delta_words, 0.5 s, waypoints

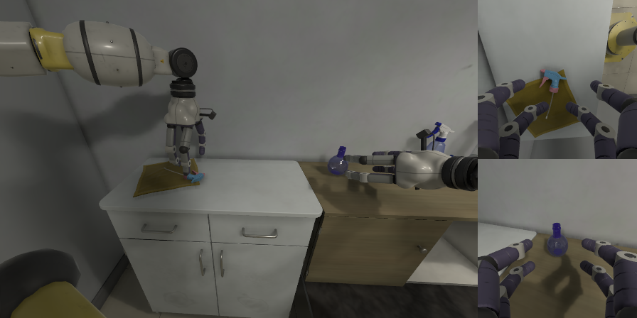R 490 326 595, -25 39 89, 96 2 27, 114, tips 29 -70 234, 29 70 234, -29 70 234, -29 -70 234. L -206 317 628, -6 100 -3, -11 -3 -99, 152, tips 30 90 234, 29 -88 234, -29 -34 235, -29 34 234. Camera 430, 0 46 89, 100 0 0

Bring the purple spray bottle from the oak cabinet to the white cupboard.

R right 4 down 46 away 26 tipaway 3 open 1t500500500i500500500m500500500r500500500 L right 2 down 32 away 4 tipaway 1t500499500i500500500m500500501r500500500
